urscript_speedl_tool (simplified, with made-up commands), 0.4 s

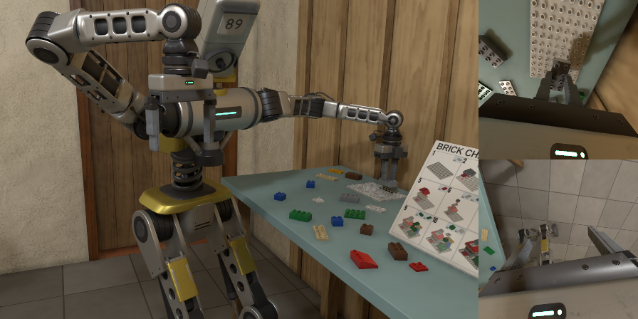R -103 153 803, 0 100 0, -74 0 -67, 110. L 544 421 1537, -1 100 -1, 94 1 34, 25. Base. Camera 497, 0 23 97, 100 -1 0

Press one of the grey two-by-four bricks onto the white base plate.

right: speedl(in_tool([0.000, 0.000, 0.000, 0.00, 0.00, 0.00]), a=5)
right: rq_move(0)
left: speedl(in_tool([0.013, 0.011, 0.043, -0.01, 0.00, -0.09]), a=5)
left: rq_move(254)
set_base([0.000, 0.000, 0.000])
